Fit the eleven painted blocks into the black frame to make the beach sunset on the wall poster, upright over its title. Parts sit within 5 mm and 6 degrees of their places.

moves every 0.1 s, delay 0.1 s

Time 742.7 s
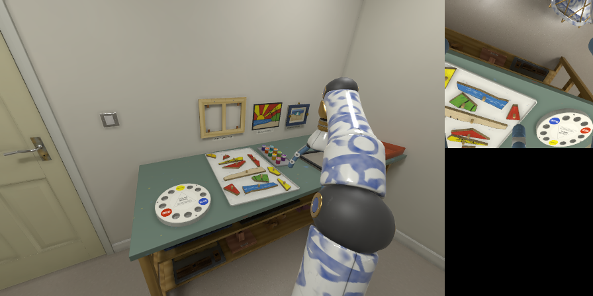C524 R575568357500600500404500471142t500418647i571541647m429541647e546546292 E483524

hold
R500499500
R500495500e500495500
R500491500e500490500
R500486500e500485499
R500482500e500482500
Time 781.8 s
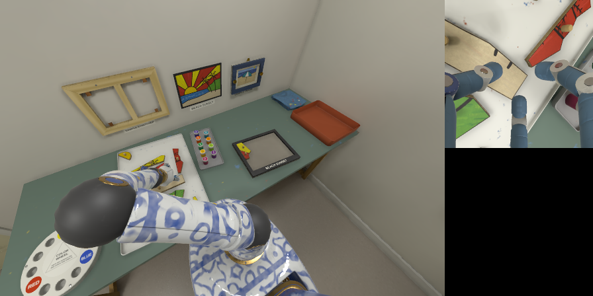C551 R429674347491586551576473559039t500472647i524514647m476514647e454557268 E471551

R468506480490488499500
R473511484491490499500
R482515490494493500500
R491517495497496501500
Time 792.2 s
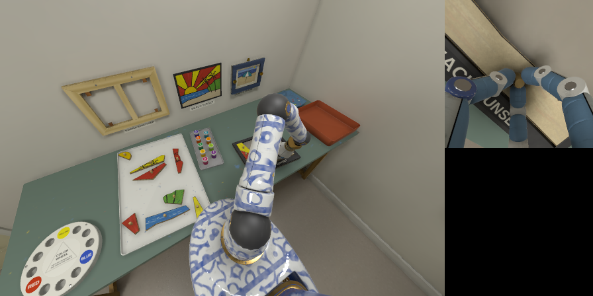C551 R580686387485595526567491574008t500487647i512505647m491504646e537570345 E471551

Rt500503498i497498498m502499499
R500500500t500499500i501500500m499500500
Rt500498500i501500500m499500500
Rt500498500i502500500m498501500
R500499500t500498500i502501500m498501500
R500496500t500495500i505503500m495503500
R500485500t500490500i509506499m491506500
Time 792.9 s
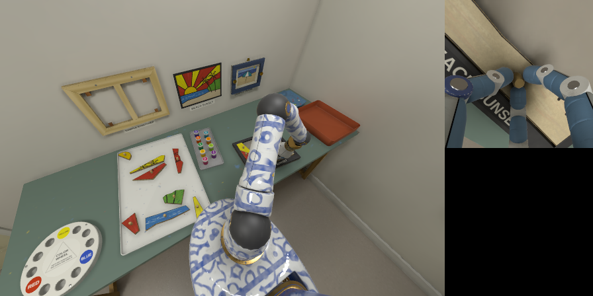C551 R580686387485595526567491574014t500484647i514506648m488506646e537570345 E471551

R499474500t500488500i510507499m488507500
R496472500
R492477499500499501500t500496500i504504500m494504501
R479487498501499503500
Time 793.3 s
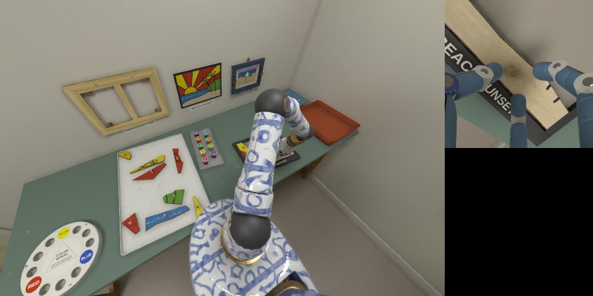C551 R579676387485595526567491574038t500472647i523513647m477512646e534565343 E471551

R466495498503499504500e490484490
R455499497504499504500e488482488
R449500497504499505500e486483488
R447500496504499506500
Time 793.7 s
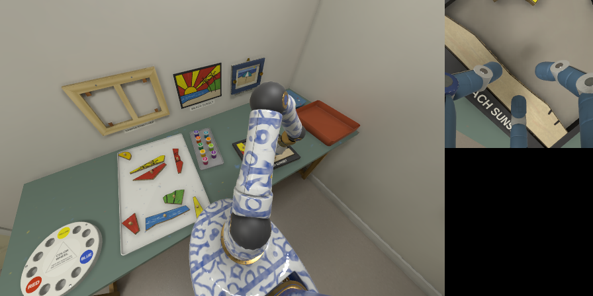C551 R563674385479593530567491574040t500472647i524514647m476514647e529558338 E471551

R447500495503499506500
R447499494503499505500
R448499494503499505500
R448500493503498505500
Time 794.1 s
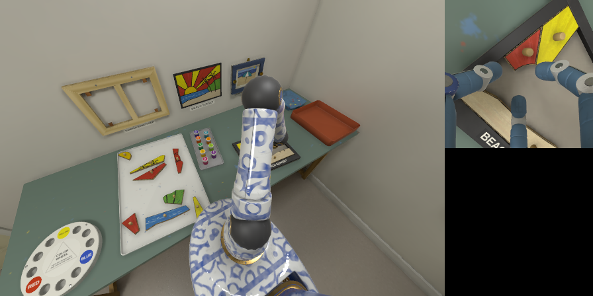C551 R539674383472589535566492574040t500472647i524514647m476514647e523551333 E471551

R448500492503498504500
R449500491503499504500
R450500489502499504500
R450500488501498503500
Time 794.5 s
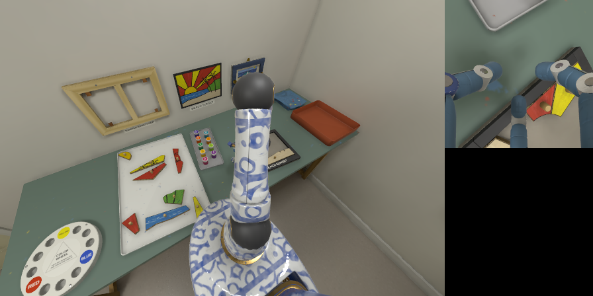C551 R516674380466586538565493575040t500472647i524514647m476514647e517547329 E471551

R450500487501498503500
R451499486
R453499485500498502500
R454500483499498501500
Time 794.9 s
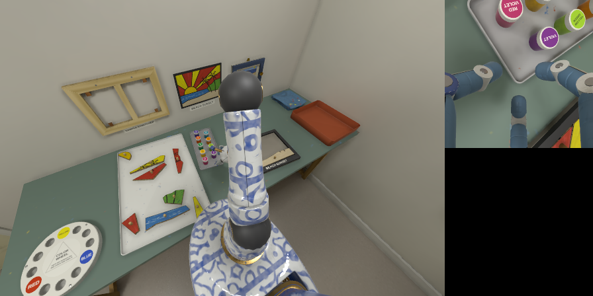C551 R494674374463584538564494577040t500472647i524514647m476514647e509545325 E471551

R453500482499498501500
R453500480498498500500e474497486
R455500478497499500500
R456499477497499499500
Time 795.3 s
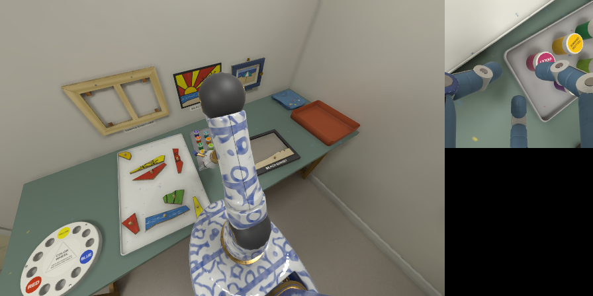C551 R474674365461585535562496578040t500472647i524514647m476514647e499543320 E471551

R456499475497498499500
R457499473496498498500
R457500472495498497500
R458499471495499497500
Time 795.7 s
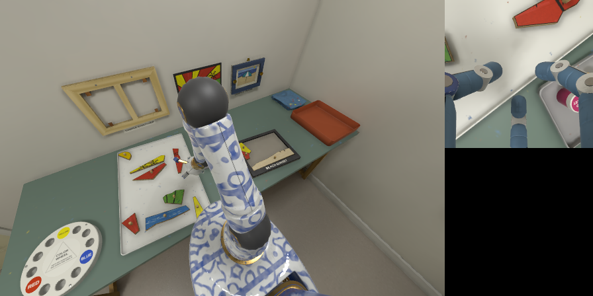C551 R455674354463588530560499580040t500472647i524514647m476514647e490542312 E471551

R459499470494499497500
R459499468493498497500
R460500467493498496500
R461500466493499496500
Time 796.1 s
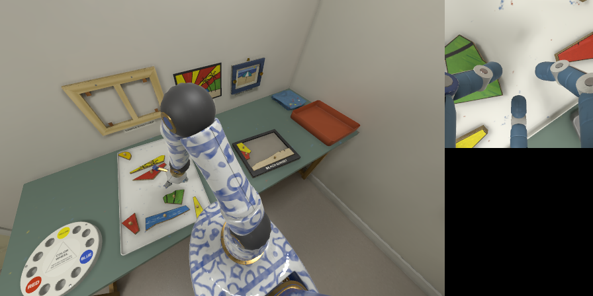C551 R437674340467592521559503581040t500472647i524514647m476514647e484542306 E471551

R461500465492499496500
R461499464491498495500
R461499463491498495500e488510508
R462500461491499495500e485513509
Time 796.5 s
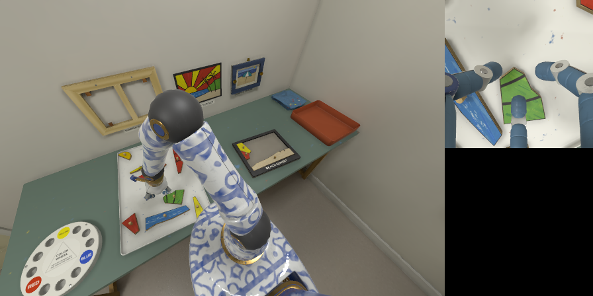C551 R420674324474596509558508581040t500472647i524514647m476514647e478544305 E471551

R463500462491499495500
R463499461490499495500
R464500461490499495500
R467503465491499495500
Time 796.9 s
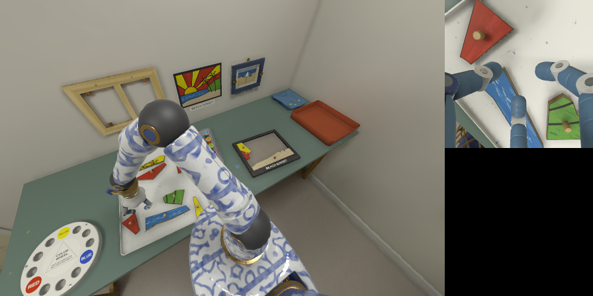C551 R404674306483598495558514581040t500472647i524514647m476514647e470551308 E471551

R472507469492499495500
R481514479494499497500
R490520490
R497518496499500500500
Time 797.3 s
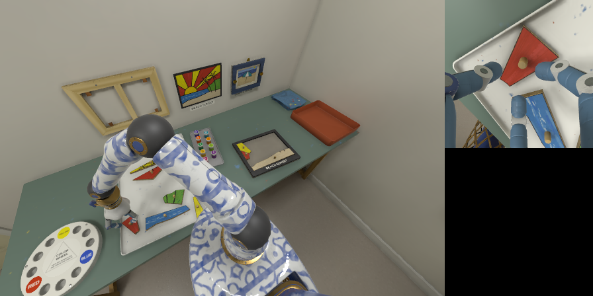C551 R393678295489598485557518580040t500472647i524514647m476514647e460560308 E471551

R500511499
R500504500
R500501501
hold
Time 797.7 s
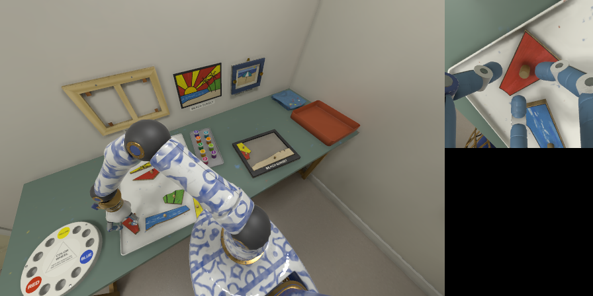C551 R393683294490598485557518580040t500472647i524514647m476514647e457564308 E471551

hold
R500503500500501500500t500503500i498499500m503499500
R500506501t500505500i496497500m505497500
R501510502500501500500t500505500
R501513502500501500500t500505500i496497500m505497500
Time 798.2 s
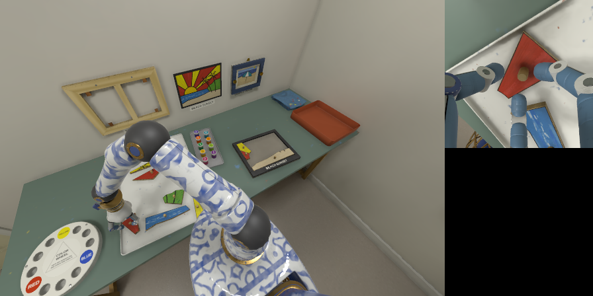C551 R393685295489598485558518579034t500475647i522513647m479512647e456565309 E471551

R500511501t500505500i495498500m505497500
R500508500t500505500i495498500m505497500
R501504500t500505500i495498500m505497500
Rt500505500i495497500m505497500
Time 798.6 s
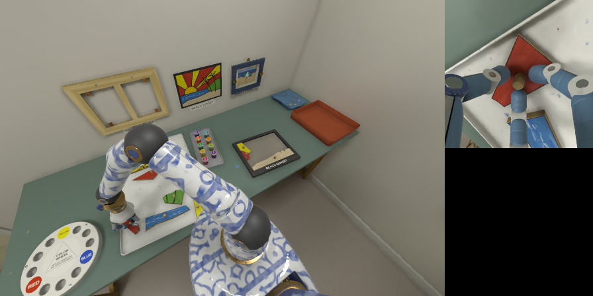C551 R393689295489598485559518579022t500481647i517510647m484509647e455568309 E471551

R500500500t500505500i496497500m505497500
Rt500505500i495497500m505497500
R500500500t500505500i495497500m505497500
Rt500501500i495497500m501499500
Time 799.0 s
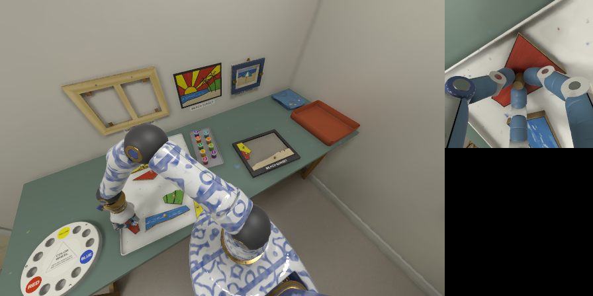C551 R393689295489598485559518579011t500487647i512507647m489506648e454568309 E471551

Rt500502499i498498499m504498498
R500501500t500506497i494496496m508495495
Rt500508496i492495494m510494494
R500500500i492496495
R500498500e502500504
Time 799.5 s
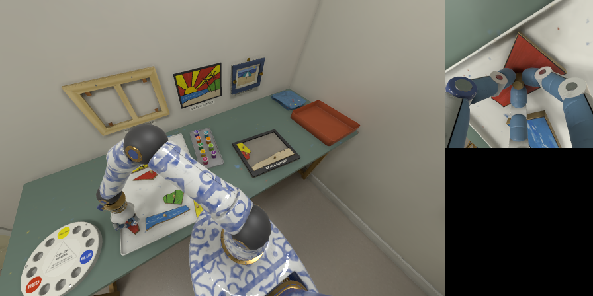C551 R393690295489598485559518579008t500487647i511506647m490506647e454568309 E471551

R500495500
R500489500
R500484500
R501480500
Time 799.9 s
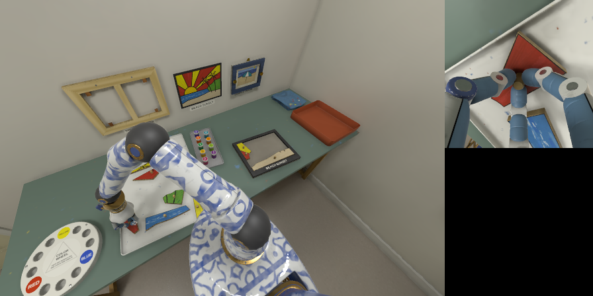C551 R393687295489598485559518579008t500488647i511506647m490506647e456567310 E471551

R500479500
R500483500
R500489501
hold
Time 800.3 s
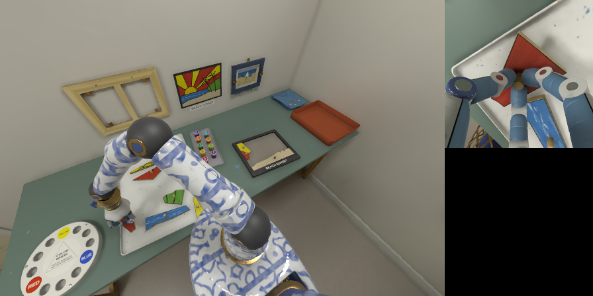C551 R393679295489598485559518579008t500488647i511506647m490506647e459562309 E471551

R500499500
hold
hold
R503497502500501501500
R508495505501501502500
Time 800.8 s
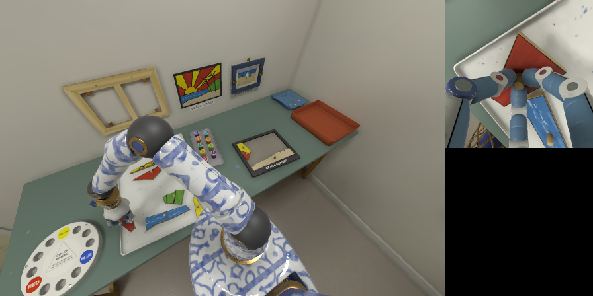C551 R393678295489598485559518579008t500488647i511506647m490506647e459561309 E471551

R518490513502501504500
R528486522503502506500
R538487529503503508500
R543490532504503509500
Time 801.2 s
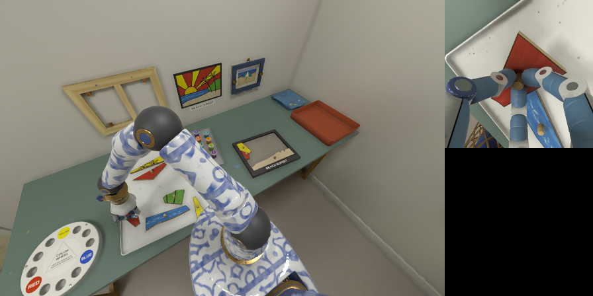C551 R400674301483598488560520578008t500488647i511506647m490506647e467554310 E471551

R545493533504503509500
R544495533503503508500
R544497534503503508500
R544497534503503508500
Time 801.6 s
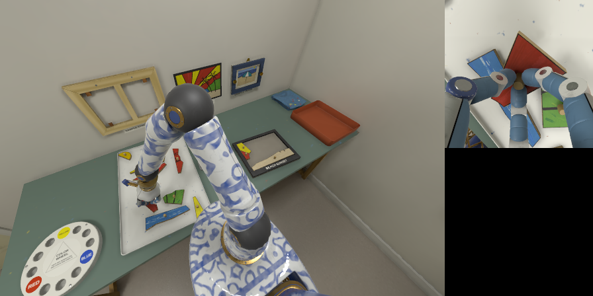C551 R419671315469595494560524576008t500488647i511506647m490506647e485545314 E471551

R544497534503503507500
R544497534502503506500
R545497534501503505500
R545498535501504505500
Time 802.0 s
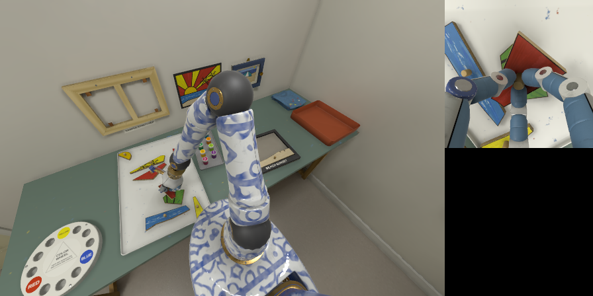C551 R438669330458591500560528575008t500488647i511506647m490506647e506543322 E471551

R544498536501504505500
R544499536501503504500
R545499536500503502500e563519503
R545499535499504501500e560521499
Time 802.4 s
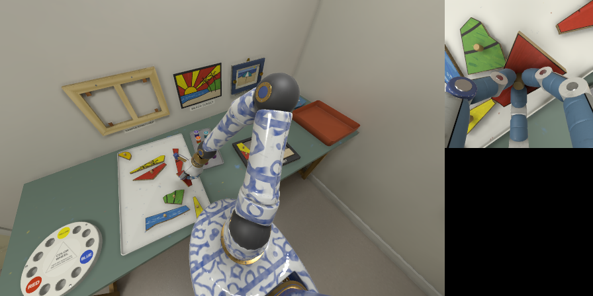C551 R457669345452588503562531572008t500488647i511506647m490506647e532548327 E471551

R545500535499504500500
R544501534499503500500
R544501535498503499500t500508496i491495495m509494495
R544501535498503497500t500507497i492496496m508494496
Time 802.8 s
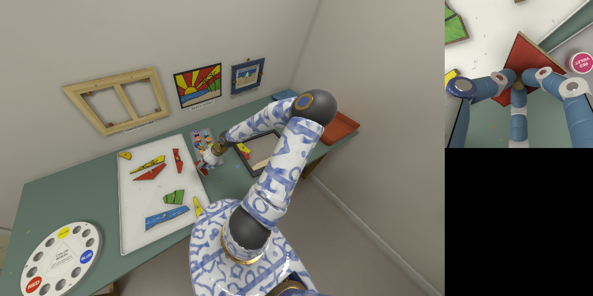C551 R476669360451587504565533569008t500488647i511506647m490506647e556557326 E471551

R543502534498503496500i492495495m509494495e520515497
R543502535497504495500t500508496i490494495m510493494e516515500
R543502534496504494500t500509496i489494494m511493493
R543503534496503493500m512492493
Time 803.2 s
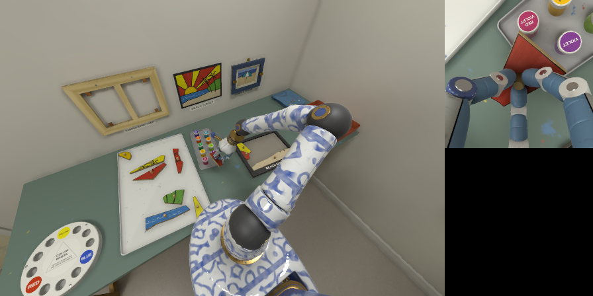C551 R496669375455590502569533564008t500488647i511506646m490506647e567565325 E471551

R542504535496503493500t500509495
R542504535496503492500e498513512
R542504535496503491500e496514514
R542504534496504491500e492514517
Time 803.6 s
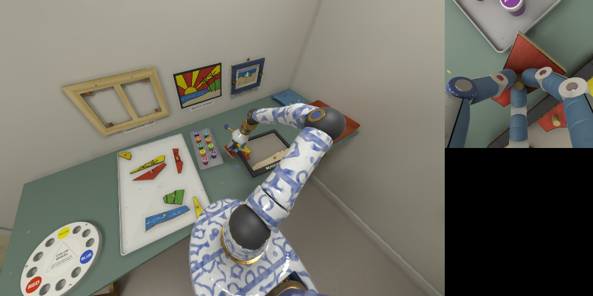C551 R515671390464593498575530559008t500488646i510506646m490506647e568571329 E471551

R542504535496504490500e489516520
R541505535496503489500e486519522
R536507531496503490500e485521522
R530510526497502492500
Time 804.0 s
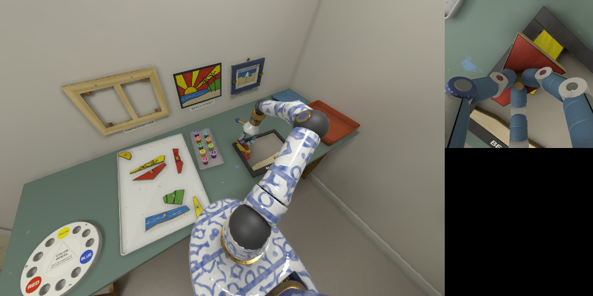C551 R534673405477597493582523553008t500488646i510506646m490506647e564579337 E471551

R519516518499501494500
R509520510500501496500
R502517504
R500510502t500507497i491494495m510494494
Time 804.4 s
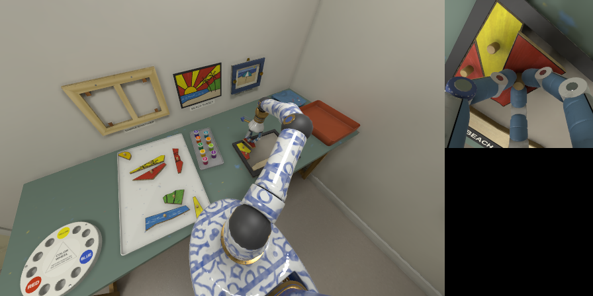C551 R544679413485598490584519550008t500488646i510506646m490506647e560588344 E471551

Rt500506497i492495495m508495495
hold
Rt500506497
Ri492496496
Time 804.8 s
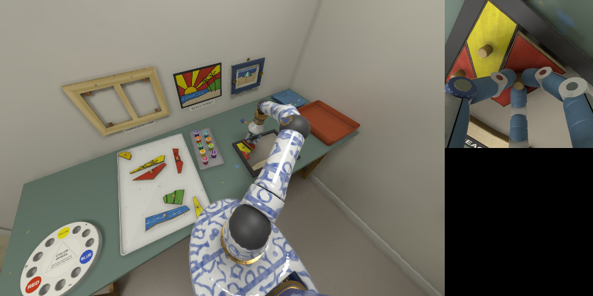C551 R544682413485598490585518550008t500488646i511506646m490506647e559589344 E471551

R500500500
R500501499500500499500
R499502499501500498500
R499502499
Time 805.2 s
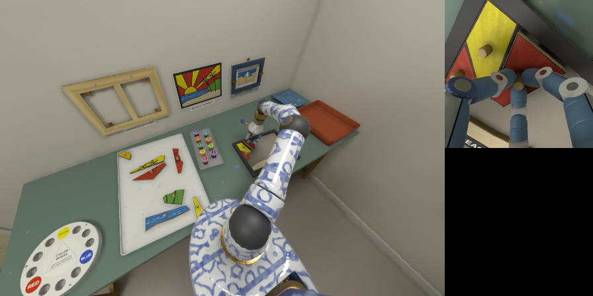C551 R544682413486599490585517550008t500488646i511506646m490506647e559589344 E471551

R499503499
R500504500
R500504500
R500504500
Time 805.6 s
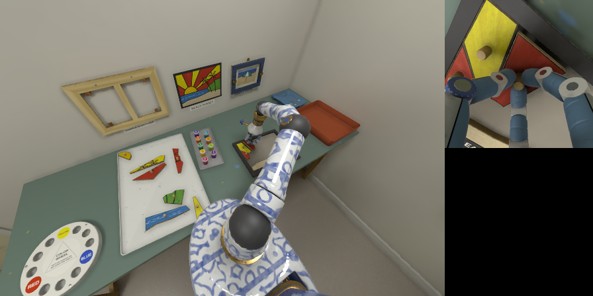C551 R544684413487599491585516550008t500488646i511506646m490506647e559589344 E471551

R499505500
R499505500
R499504500
R498503501
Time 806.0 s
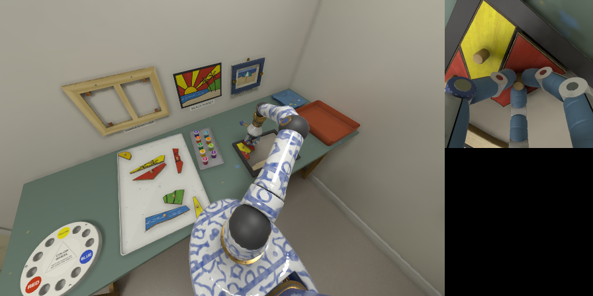C551 R543686413487599491585516550008t500488646i511506646m490506647e559590345 E471551

R498503501
R499502501
R499501500
hold
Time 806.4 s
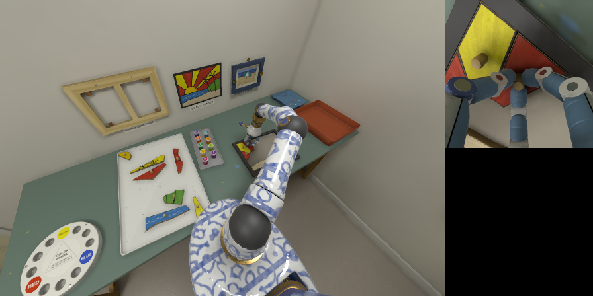C551 R543687413487599491585516550008t500488646i511506646m490506647e559591346 E471551

Rt500507497i492495495m509494495
Ri490494495m510493495
Rt500508496i489493494m511493494
Rt500507497i492495495m509494495
R500500500t500502499i497498498m503498498
Rt500499500i501500500m499500500
Rt500499500i501501500m499501500
R500499500t500498500i502501500m498501500
R500498500t500498500i502501500m498501500
R500495500t500494500i505503500m494504500
R500484500t500489500i509505500m490506500
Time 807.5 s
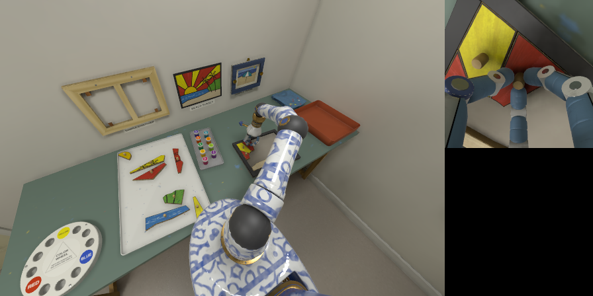C551 R543686413487599491585516550014t500485647i513507646m488507647e558590345 E471551

R499473500t500488500i511506500m489507500e501486495
R498472497500499500500e502484493
R495478492499498500500e502484492
R487487482499497501500e504483490
